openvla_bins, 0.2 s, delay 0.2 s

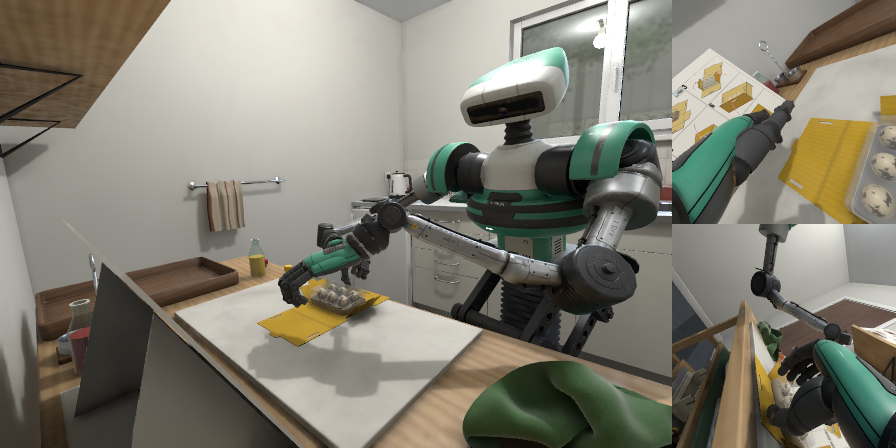R 47 138 801, 4 78 -63, 59 -52 -61, 40, tips 14 20 124, 21 75 126, 4 75 125, -12 76 122, -27 78 109. L -44 155 599, -21 97 14, 97 19 12, 0, tips 65 -96 80, 23 -81 105, 5 -83 111, -13 -78 106, -32 -69 91. Base. Camera 1162, -5 -99 -16

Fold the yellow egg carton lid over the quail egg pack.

128 128 128 128 128 128 122 128 128 128 128 128 128 128 128 128 128 128 128 128 128 128 118 138 112 128 128 128 0 128 128 128 128 128 128 128 128 128 128 128 128 128 128 128 128 128 128
